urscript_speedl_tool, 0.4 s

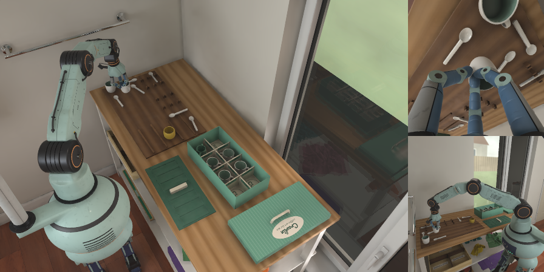R -449 1173 1462, 8 99 7, 70 -11 70, 0, tips 0 -14 146, 5 0 146, -5 0 146. Base. Camera 1274, 0 73 68, 100 0 0

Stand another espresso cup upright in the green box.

speedl(in_tool([-0.189, 0.000, -0.022, 0.00, -0.06, 0.56]), a=5)
rq_move(227)
set_thumb([0.000, 0.000, 0.000])
set_index([0.000, 0.000, 0.000])
set_middle([0.000, 0.000, 0.000])
set_base([0.000, 0.000, 0.000])
